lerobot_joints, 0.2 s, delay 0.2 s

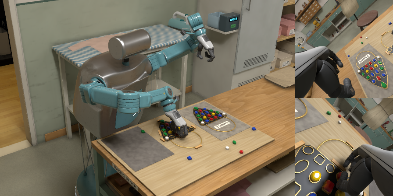R joints 121 15 -105 115 64 -91 118, 515 -35 836, 0 1 -100, 96 -28 0, 6, tips 15 33 100, 18 65 108, 7 43 73. L joints 134 65 -61 114 99 -105 41, 448 292 1116, 1 0 -100, -98 19 -1, 21, tips 16 -22 107, 17 -72 108, 6 -44 74. Torso joints 140. Base. Camera 1323 -1333 1842, -54 70 -46, 79 62 1
{"right_j1.pos": 121.1, "right_j2.pos": 15.2, "right_j3.pos": -104.7, "right_j4.pos": 114.8, "right_j5.pos": 64.2, "right_j6.pos": -90.5, "right_j7.pos": 117.5, "right_grip.pos": 7, "right_thumb_x.pos": 15.1, "right_thumb_y.pos": 32.7, "right_thumb_z.pos": 100.1, "right_index_x.pos": 18.0, "right_index_y.pos": 64.7, "right_index_z.pos": 108.1, "right_middle_x.pos": 6.7, "right_middle_y.pos": 43.3, "right_middle_z.pos": 73.0, "left_j1.pos": 133.8, "left_j2.pos": 65.1, "left_j3.pos": -60.8, "left_j4.pos": 113.9, "left_j5.pos": 99.1, "left_j6.pos": -104.8, "left_j7.pos": 41.0, "left_grip.pos": 22, "left_thumb_x.pos": 16.4, "left_thumb_y.pos": -21.7, "left_thumb_z.pos": 106.7, "left_index_x.pos": 16.7, "left_index_y.pos": -72.0, "left_index_z.pos": 107.5, "left_middle_x.pos": 6.1, "left_middle_y.pos": -43.6, "left_middle_z.pos": 74.0, "t1.pos": 139.9, "forward.pos": 0.0, "left.pos": 0.0, "turn_left.pos": 0.0}

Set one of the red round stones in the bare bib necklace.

{"right_j1.pos": 123.9, "right_j2.pos": 16.7, "right_j3.pos": -102.9, "right_j4.pos": 114.9, "right_j5.pos": 67.3, "right_j6.pos": -91.3, "right_j7.pos": 115.4, "right_grip.pos": 29, "right_thumb_x.pos": 19.9, "right_thumb_y.pos": 14.2, "right_thumb_z.pos": 111.0, "right_index_x.pos": 17.0, "right_index_y.pos": 71.7, "right_index_z.pos": 107.1, "right_middle_x.pos": 6.7, "right_middle_y.pos": 43.3, "right_middle_z.pos": 74.1, "left_j1.pos": 134.1, "left_j2.pos": 65.1, "left_j3.pos": -60.6, "left_j4.pos": 113.8, "left_j5.pos": 99.3, "left_j6.pos": -105.1, "left_j7.pos": 41.1, "left_grip.pos": 22, "left_thumb_x.pos": 16.4, "left_thumb_y.pos": -21.6, "left_thumb_z.pos": 106.7, "left_index_x.pos": 16.1, "left_index_y.pos": -71.7, "left_index_z.pos": 107.5, "left_middle_x.pos": 6.1, "left_middle_y.pos": -43.5, "left_middle_z.pos": 73.3, "t1.pos": 139.3, "forward.pos": 0.1, "left.pos": 0.1, "turn_left.pos": 0.0}
